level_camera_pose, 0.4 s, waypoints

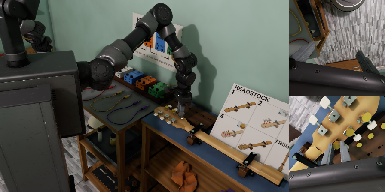R 213 729 1018, -1 100 0, -20 0 98, 17. L -477 618 1103, 0 100 0, -94 0 -33, 110. Base. Camera 829, 2 53 85, 100 -3 0
R553682504499600500480500598017 L381655526500600500406500467110 B500500500

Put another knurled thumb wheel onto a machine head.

R553684504499600500480500598000
